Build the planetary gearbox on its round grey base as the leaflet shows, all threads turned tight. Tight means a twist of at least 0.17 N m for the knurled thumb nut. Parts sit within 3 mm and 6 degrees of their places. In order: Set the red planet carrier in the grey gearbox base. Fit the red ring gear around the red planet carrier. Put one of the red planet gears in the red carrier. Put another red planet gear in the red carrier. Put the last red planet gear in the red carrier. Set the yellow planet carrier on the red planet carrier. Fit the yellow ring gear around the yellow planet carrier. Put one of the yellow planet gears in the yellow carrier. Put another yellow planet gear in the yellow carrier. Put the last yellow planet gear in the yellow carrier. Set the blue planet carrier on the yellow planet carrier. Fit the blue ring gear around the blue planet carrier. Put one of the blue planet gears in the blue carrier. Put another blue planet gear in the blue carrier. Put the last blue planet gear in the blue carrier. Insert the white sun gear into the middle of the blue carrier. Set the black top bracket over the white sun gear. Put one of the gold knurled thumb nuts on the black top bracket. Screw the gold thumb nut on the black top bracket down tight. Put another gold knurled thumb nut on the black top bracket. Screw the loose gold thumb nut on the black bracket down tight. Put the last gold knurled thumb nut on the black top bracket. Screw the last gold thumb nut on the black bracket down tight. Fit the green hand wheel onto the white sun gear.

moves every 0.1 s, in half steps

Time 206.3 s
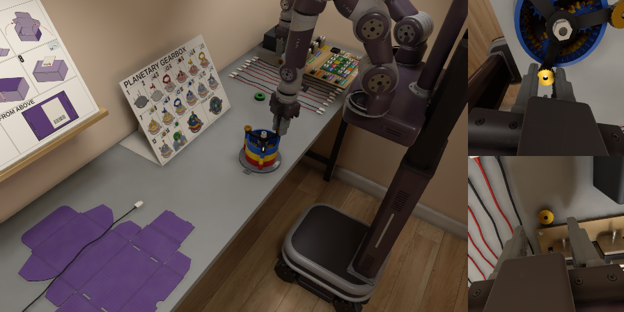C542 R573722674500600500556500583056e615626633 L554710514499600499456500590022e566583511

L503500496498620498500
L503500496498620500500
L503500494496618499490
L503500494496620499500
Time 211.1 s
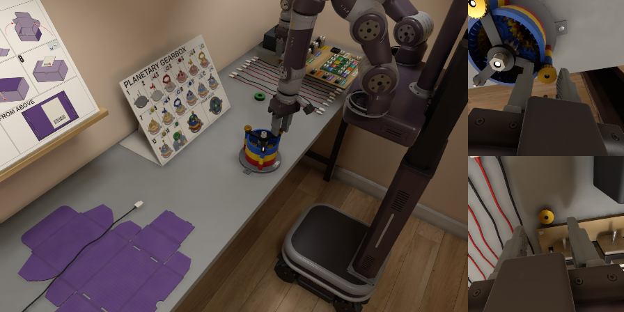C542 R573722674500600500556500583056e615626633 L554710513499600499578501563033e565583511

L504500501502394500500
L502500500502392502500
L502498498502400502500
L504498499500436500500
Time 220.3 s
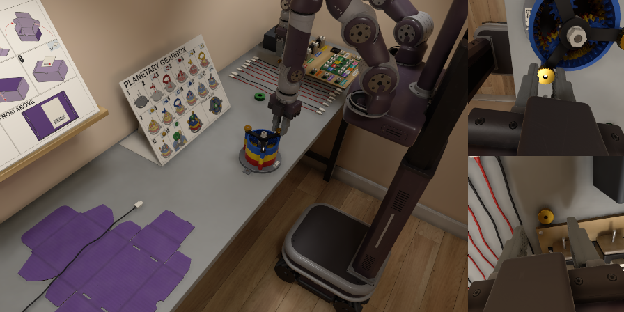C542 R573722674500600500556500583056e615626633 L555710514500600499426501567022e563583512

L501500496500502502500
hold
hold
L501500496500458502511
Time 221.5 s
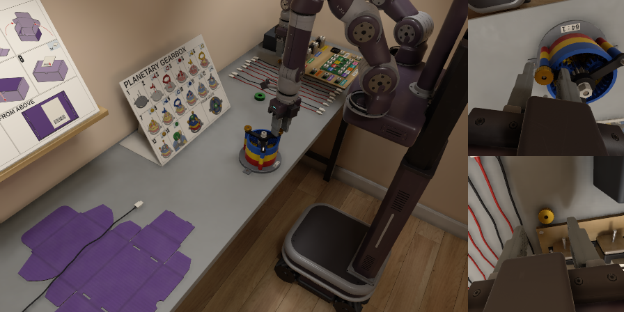C542 R573722674500600500556500583056e615626633 L554710513500600500424500435033e563583511

L502498500502394502500
L502498498500392502500
L502498498500394500500
L502500498502394500500
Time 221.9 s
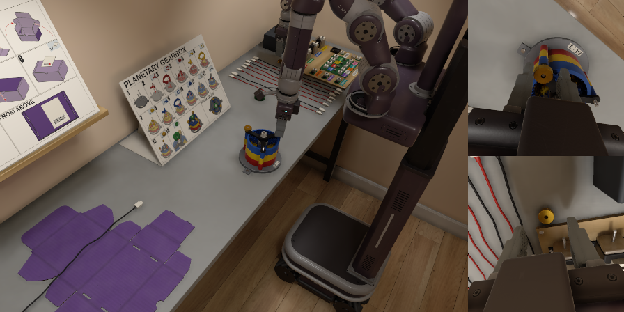C542 R573722674500600500556500583056e615626633 L554710513500600499482499402033e564582511

L502500500502392500500
L502500498502394502500
L504500499502394500500
L504498499502394500500
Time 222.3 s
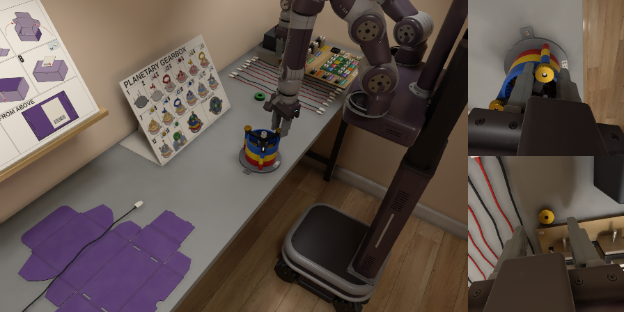C542 R573722674500600500556500583056e615626633 L554710514500600500564500423033e564583511

L502500498500392500500
L502500500500392500500
L502500500502392500500
L504498499502394502500
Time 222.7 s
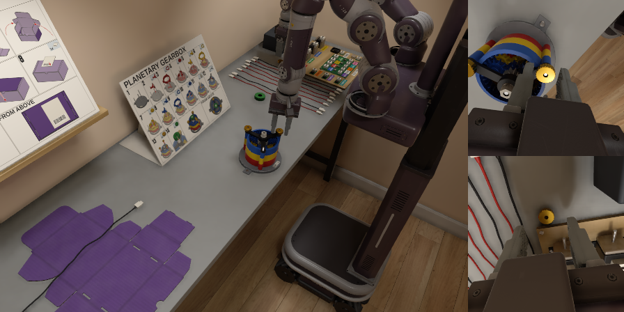C542 R573722674500600500556500583056e615626633 L554710514500600500600500490033e564583511

L502500498502394502500
L504500499502394500500
L502500500502400500500
L502500500500436500500
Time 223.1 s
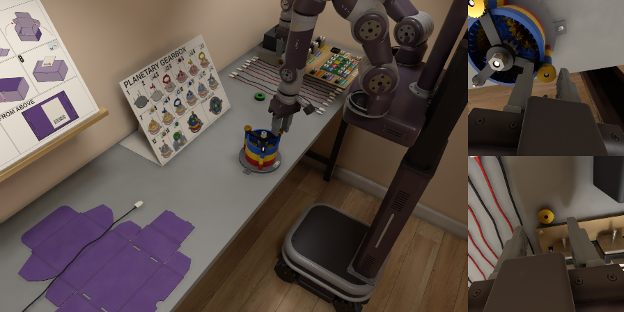C542 R573722674500600500556500583056e615626633 L554710513499600500584501555033e565583511

L502498498500484500481
L504498499500540500500
L502500498500582500500
L498500500498604500500
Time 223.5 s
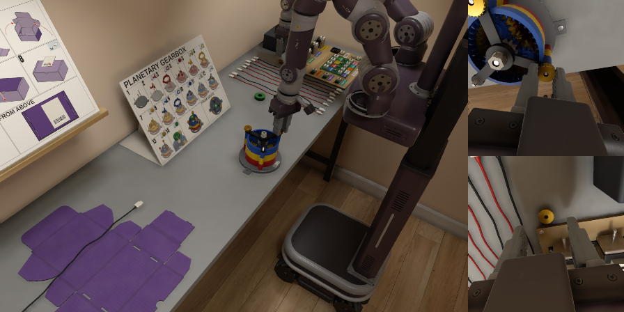C542 R573722674500600500556500583056e615626633 L554710513499600500588501547022e565583511

L500500500498610500500
L500500500498610500500
L502500500500608500500
L502500500498610500500
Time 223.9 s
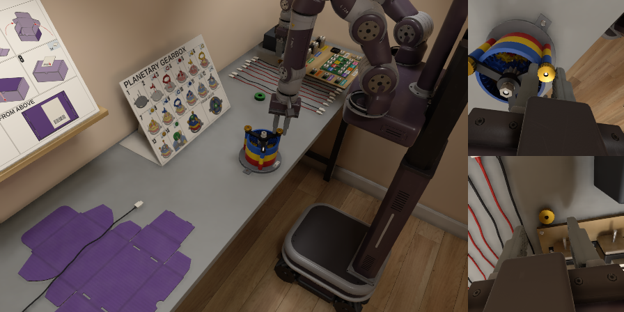C542 R573722674500600500556500583056e615626633 L554710513499600500598501482022e565583511

L504500501498610500500
L504500499498608500500
L504500499498610498500
L506498499498610498490
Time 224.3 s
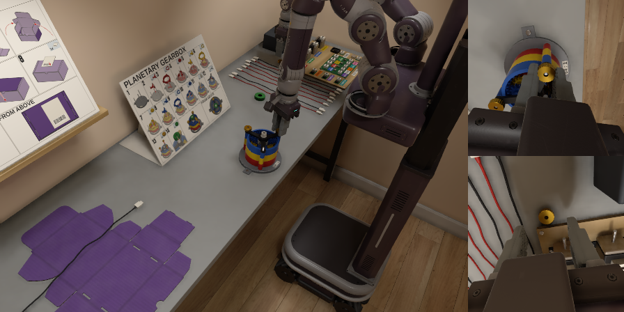C542 R573722674500600500556500583056e615626633 L554710514499600500550500414022e564583511

L507498497498608500500
L507500497498608500500
L507498495498608500500
L507498493496608499500
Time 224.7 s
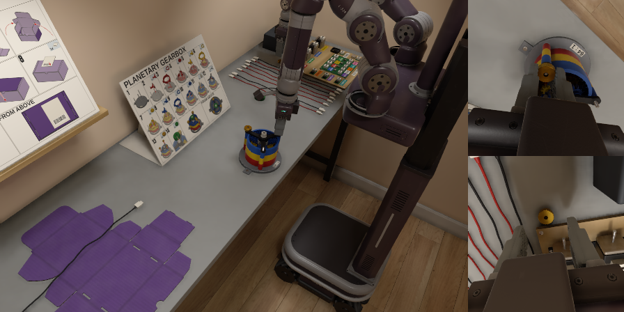C542 R573722674500600500556500583056e615626633 L554710514500600501478501403022e564583511

L507498493496612499500
L505498493496612499500
L505498491496612499500
L503500490496612501500
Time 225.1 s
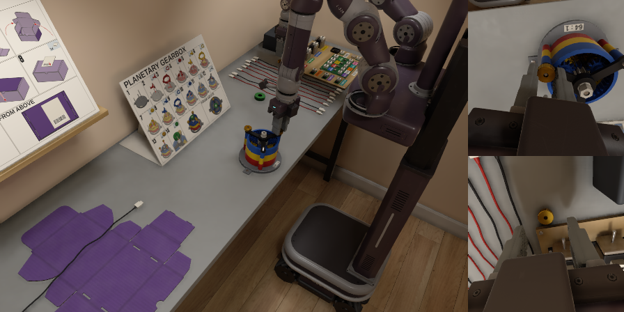C542 R573722674500600500556500583056e615626633 L554710514501600500417501445024e563583512

L501500492498614502490
L499500496498612502500
L498500498498602500500
L500500500498568500500
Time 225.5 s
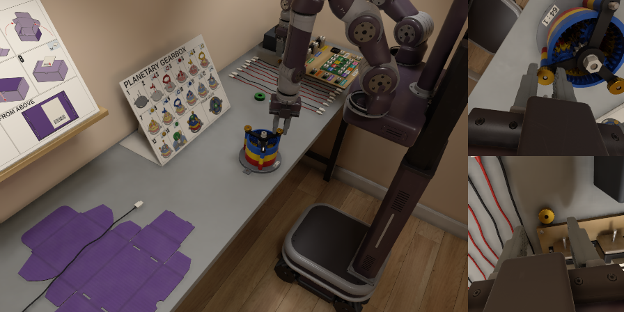C542 R573722674500600500556500583056e615626633 L554710513500600499402500517024e563583512

hold
hold
hold
L500500498500518500500
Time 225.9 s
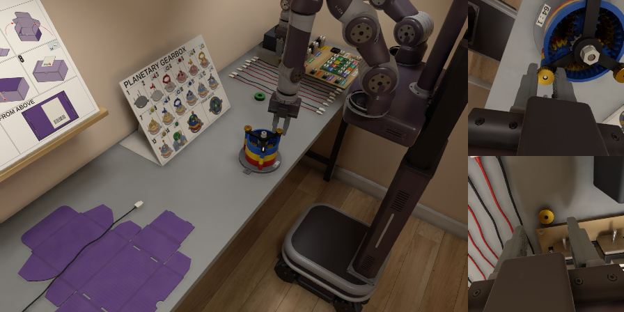C542 R573722674500600500556500583056e615626633 L554710513500600499404500529024e563582512

L500500498500530500500
L500500498500524500500
hold
L502500500
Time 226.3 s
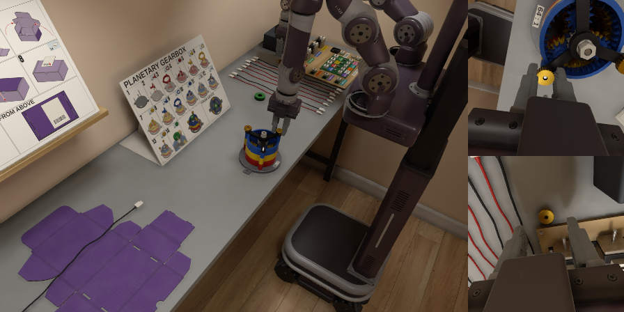C542 R573722674500600500556500583056e615626633 L554710513500600499410501543024e563582512

hold
R502500498500500500483
R502514498
R502528500
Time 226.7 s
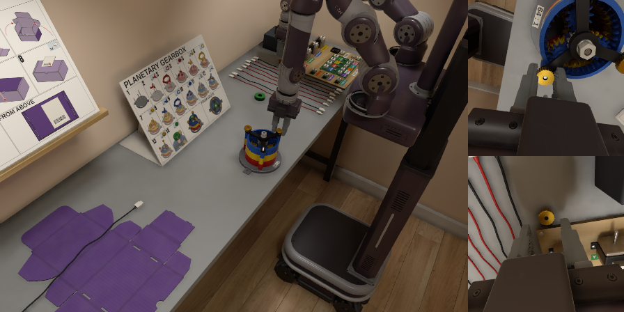C542 R573724674500600500556500583039e614627633 L554710513500600499410500543024e563582512

R502538500
R502540500502498500500
R502536498
R500528498
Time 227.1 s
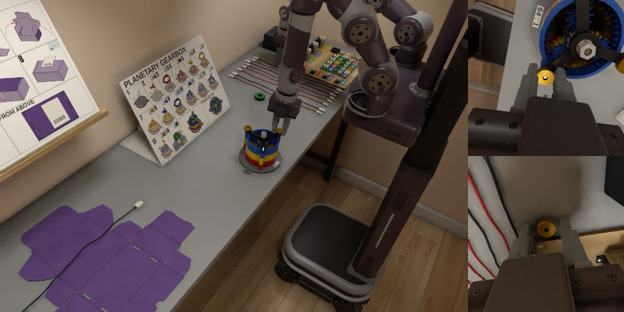C542 R573732674500600500555500583039e614634634 L554710513500600499410500543024e563582512

hold
R502504498500500500477 L502500500500500500510
hold
hold
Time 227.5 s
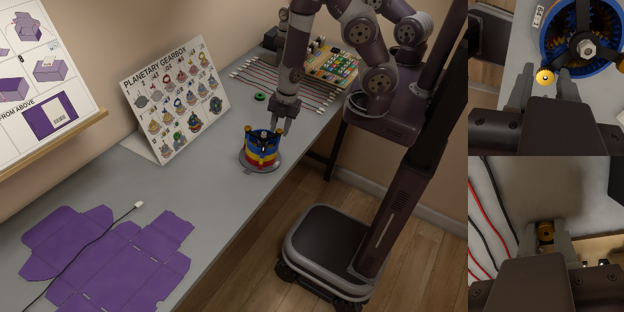C542 R573733674500600500555500583023e613635634 L554710513500600499410501543034e563583512

hold
R502494500 L502496498
R502476500 L500486498499500504500
R502454498 L496474497501500506500
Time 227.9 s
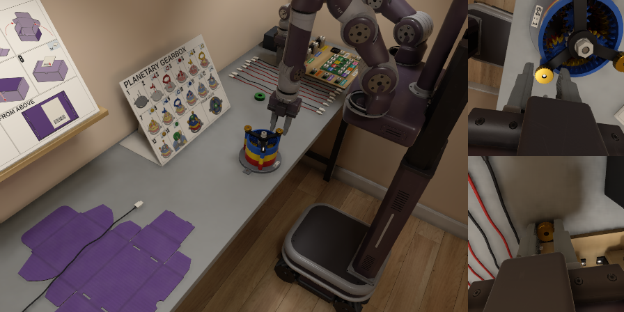C542 R573730674500600500555500583022e614634634 L554708514498600499410499543034e564582512

R510426489 L480460501502500514500
R520410475500498500500 L463448504503500521500
R538412449500494500500 L454440507504500525500
R554424425498492500500 L454436507504500525500
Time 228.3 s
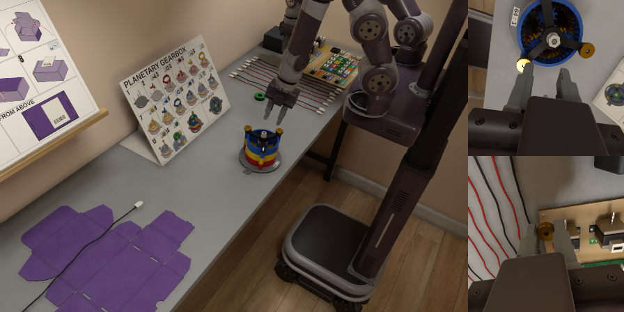C542 R578714667499600501553499585022e617616630 L546697515483599502411484543034e574574510

R566436411498492498500 L456434507504500525500
R569444405498494498500 L461438506505500523500
R570448403498494498500 L475458504502500514500
R569448405498494498500 L492482501501500506500
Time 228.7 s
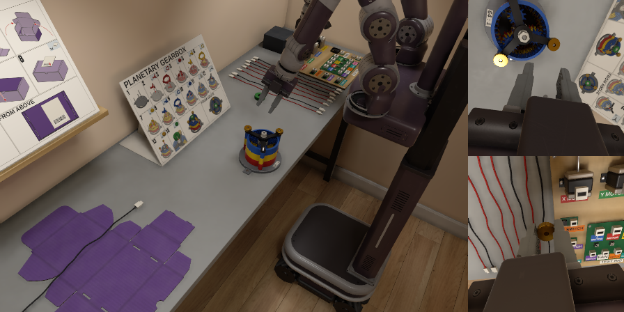C542 R592702648499600501549499587022e626596617 L539687516470595504414471542034e584569508

R571448406498492498500
R569448405496492497500
R567450409496494499500
R561454420498494500500 L502498500
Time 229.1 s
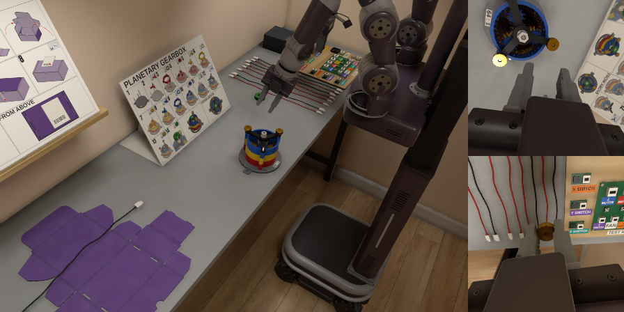C542 R605692630499600501545499589022e639582603 L539687516470595504414471542034e585569508

R548466439
R533476457498496498500
R517488478
hold
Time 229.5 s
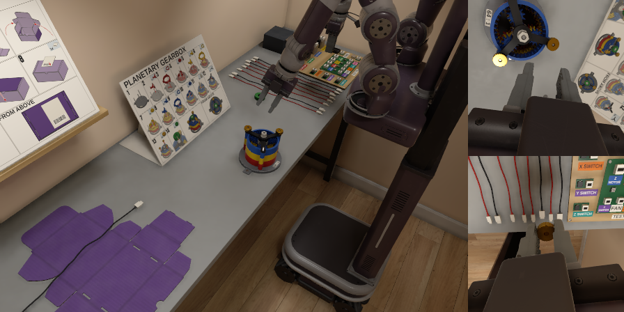C542 R611688622500600501543499590022e647577596 L539687516470595505414471542034e585569508

R502498498
hold
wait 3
L502498500
hold
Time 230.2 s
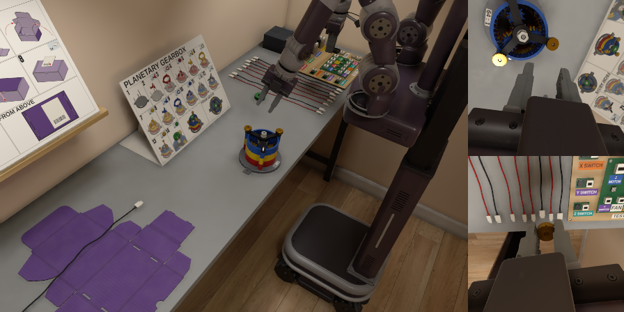C542 R611688622500600500543500590022e647577596 L539687516470595505414471542034e585569508

hold
B500501500
B500506500
B499515500
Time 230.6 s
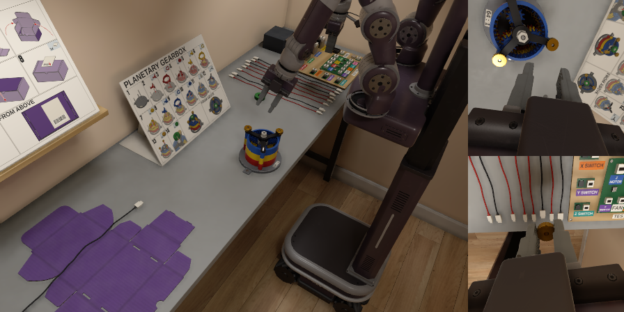C542 R611688621500600500543500590022e646577595 L539687516470595504414471542034e584569507

B499526500
B499537500
B499546500
B498555500
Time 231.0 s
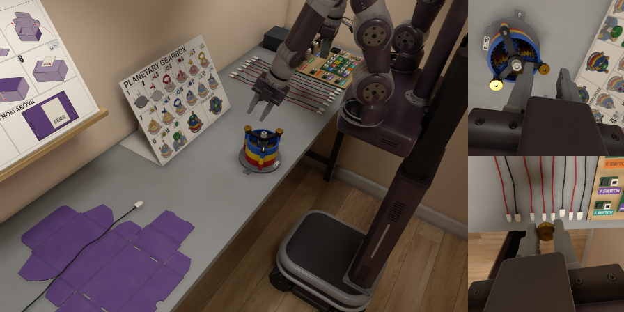C542 R602688607500600500543500590022e639577583 L530687502470595504414471542034e577569495

B498562500
B498566500
B497569500
B497570500
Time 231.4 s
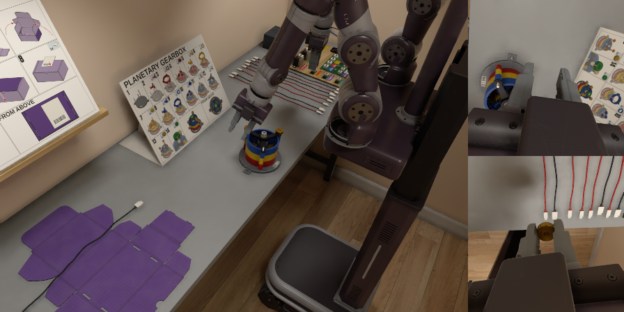C542 R589688587500600500543500590022e624577561 L517687481470595504414471542034e563569473

B498570500
B498567500
B498563500
B498558500
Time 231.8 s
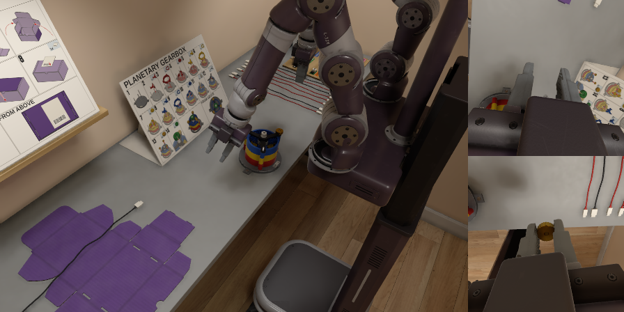C542 R572688560500600501543499590022e609577537 L500687454470595505414471542034e547569449

R504500503 B498550500
B498541500
B499531500
B499520500
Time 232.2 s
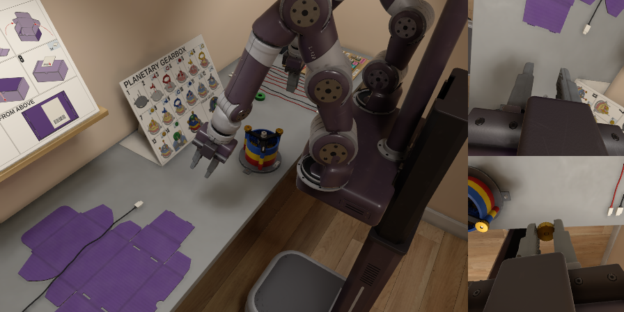C542 R564688547500600501543499590022e600577522 L492687441470595505414471542034e538569434

hold
hold
hold
hold
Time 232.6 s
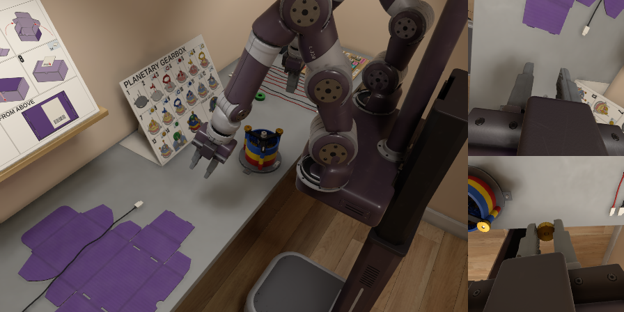C542 R564688547500600500543500590022e599577520 L491687441470595504414471542034e537569432

hold
hold
hold
hold
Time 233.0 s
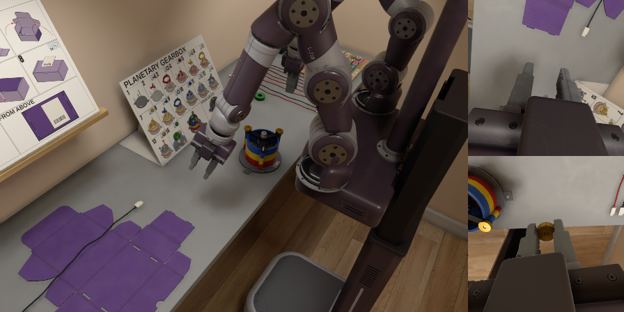C542 R563688546500600500543500590022e599577520 L491687440470595505414471542034e537569432

hold
R497500491500484500500e492496501
R493504479500464500500e488494498
R487508466500440500500
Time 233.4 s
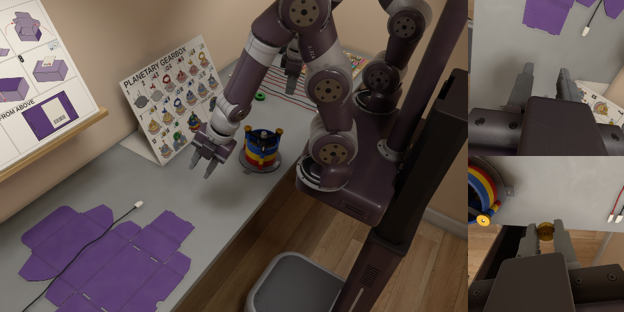C542 R562689543500600501527499596022e597576520 L491687440470595504414471542034e537568432

R483510455498422500500
R480510448498410500500
R478510444498404502500
R476512444498402502500
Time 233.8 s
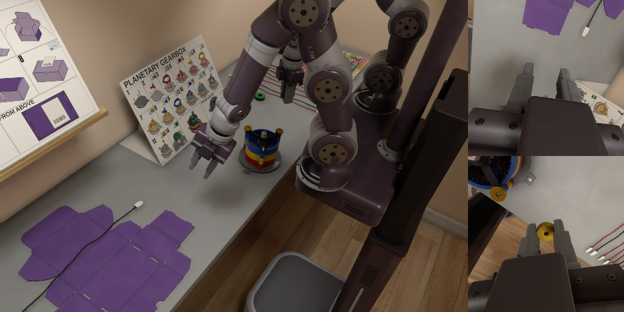C542 R558691534500600501472499596022e594577517 L491687440470595504414471542034e537568432

R477512442498400500500
R477512442498400500500
R476512444496400501500
R476512446496402501500
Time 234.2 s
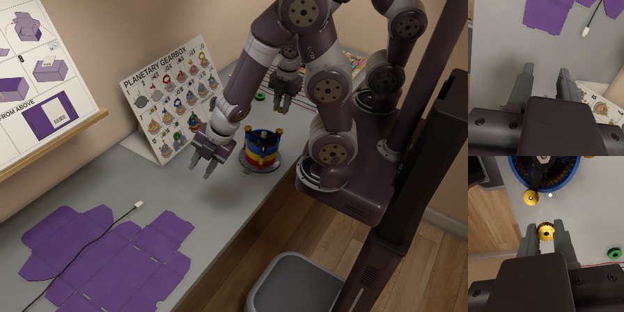C542 R553694522501600500416500554022e589579512 L491687440470595504414471542034e537568432

R476510446498400502500
R476510444498400500500
R476512444498400500500
R476512444498400502500
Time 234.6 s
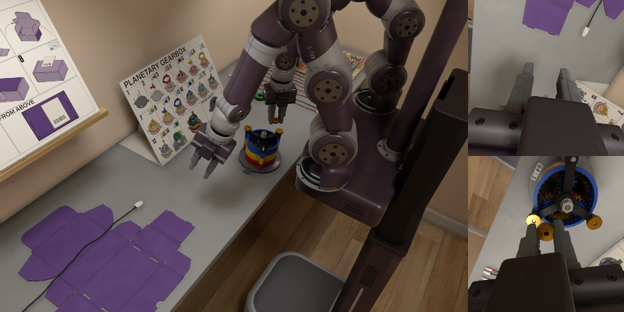C542 R547697509501600501403501476022e584581507 L491687440470595504414471542034e537568432

R476512446498402502500
R476510446498402500500
R476510446498400500500
R478506448496406501500
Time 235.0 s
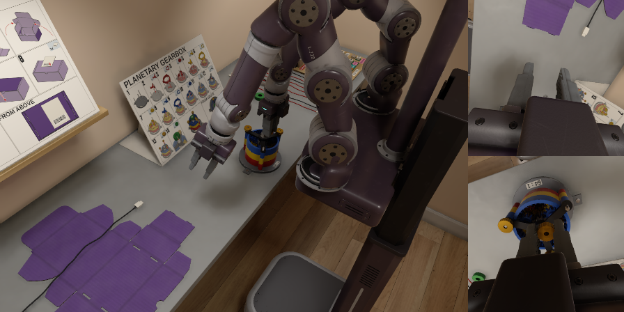C542 R541699498501600501442501419022e579583502 L491687440470595504414471542034e537568432

R479508452496416501500
R487518468498442500500
R495530483500468500500
R499524494
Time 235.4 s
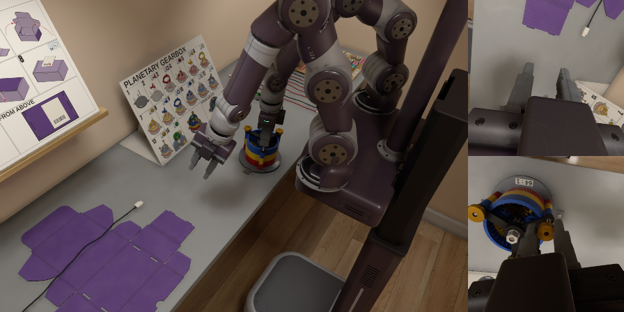C542 R539704492501600501475501403022e575587498 L491687440470595504414471542034e537568432

R502510498498496502500
R502498500
hold
R502498500
